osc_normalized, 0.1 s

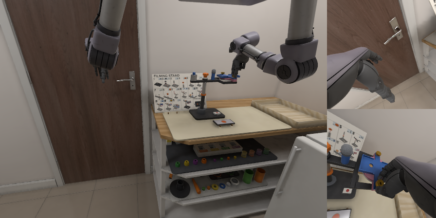R 446 -379 305, 0 1 -100, 92 -40 0, 17, tips 14 29 124, 22 61 125, 5 62 125, -12 42 56, -28 39 51. L 592 425 272, 0 0 -100, -100 0 0, 96, tips 15 12 123, 26 -105 124, 5 -106 125, -16 -106 122, -40 -102 103. Base. Camera -417 247 471, 91 -18 -38, -19 -98 1

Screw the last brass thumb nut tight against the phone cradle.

[0.001, -0.003, -0.001, 0.005, 0.000, -0.328, 0.95, 0.000, 0.000, 0.000, 0.000, 0.000, 0.000, 0.000, 0.000, 0.000, 0.000, 0.000, 0.000, 0.000, 0.000, 0.000, 0.000, 0.000, 0.000, 0.000, 0.000, 0.000, -1.00, 0.000, 0.000, 0.000, 0.000, 0.000, 0.000, 0.000, 0.000, 0.000, 0.000, 0.000, 0.000, 0.000, 0.000, 0.000, 0.000, 0.000, 0.000]
